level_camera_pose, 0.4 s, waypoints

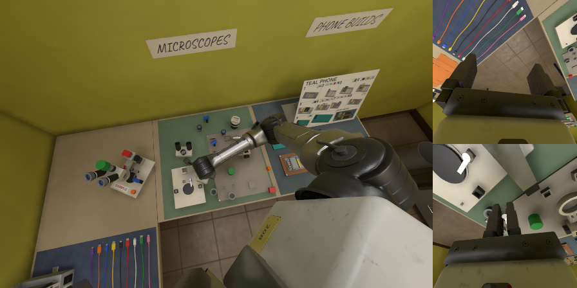R -51 790 137, 0 100 0, 34 0 94, 10. L -367 504 -237, 0 100 0, 64 0 77, 94. Base. Head -50 69. Camera 1646, 0 93 36, 100 0 0
R487697284500600500534500594010 L408626191500600500564500577094 B500500500 E500500

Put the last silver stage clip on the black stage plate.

R467697282500600499584500555000
